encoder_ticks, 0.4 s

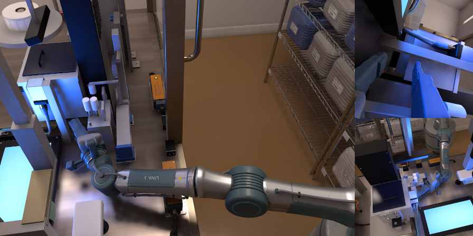R joints 17 81 21 -103 49 -162, 888 -454 90, 43 -90 3, 0 3 100, 61. Torso joints 79. Camera 660 264 848, -10 -67 -73, -99 14 0
2242,2970,2292,872,2606,201,61,79

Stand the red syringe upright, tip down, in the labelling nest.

2240,2975,2280,880,2607,192,62,79
